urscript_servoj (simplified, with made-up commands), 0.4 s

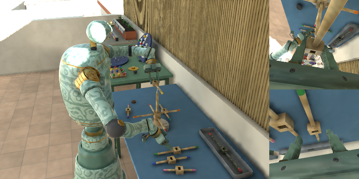R joints 54 50 -88 103 30 -52 80, 500 -214 68, 61 16 -78, -27 96 -1, 60. L joints 72 56 -64 124 112 -75 9, 424 118 336, 16 -62 -77, 97 26 -1, 39. Torso joints 364. Base. Camera 376 -1483 1058, -5 90 -44, 100 4 -3
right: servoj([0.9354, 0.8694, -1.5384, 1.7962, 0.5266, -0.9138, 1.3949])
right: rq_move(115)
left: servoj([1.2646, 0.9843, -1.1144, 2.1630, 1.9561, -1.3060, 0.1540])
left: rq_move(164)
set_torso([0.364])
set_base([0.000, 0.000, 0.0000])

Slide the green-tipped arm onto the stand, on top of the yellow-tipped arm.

right: servoj([0.9353, 0.8686, -1.5383, 1.7966, 0.5267, -0.9149, 1.3959])
left: servoj([1.2852, 0.8812, -1.1432, 2.1228, 1.8754, -1.3068, 0.2444])
left: rq_move(187)
set_base([0.000, 0.000, 0.0002])
